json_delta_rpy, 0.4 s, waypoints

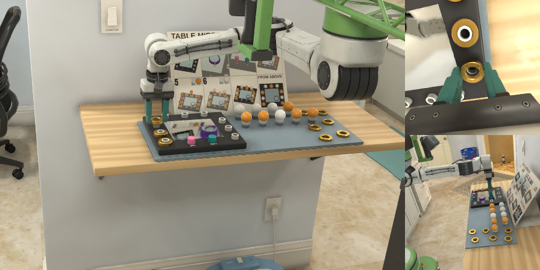R 837 323 62, 0 0 -100, 0 100 0, 41. Base. Camera -710 668 730, 87 -28 -41, -28 -96 5

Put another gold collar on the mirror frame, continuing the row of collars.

{"arm": {"position": {"x": -0.3, "y": -0.6, "z": -10.0}, "grip": 0.02}, "base": {"forward": 0.1, "left": 0.1, "turn_left": 0.0}}
